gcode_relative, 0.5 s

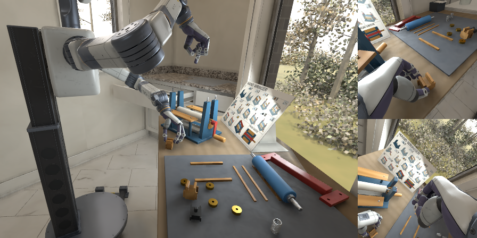R 470 -349 1220, 0 0 -100, 98 -19 0, 0, tips 21 44 80, 18 47 124, 6 44 74, -10 40 66, -22 39 60. L 388 -312 864, -35 -36 -86, -71 70 0, 31, tips 26 -24 125, 21 -66 126, 4 -76 125, -12 -76 122, -27 -78 110. Base. Camera 30 -1003 1258, 46 81 -35, 88 -48 4

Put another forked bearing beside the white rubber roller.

T2 G91 G1 X-0.2 Y0.1 Z22.4 A0.0 B0.0 C0.0 S15.8
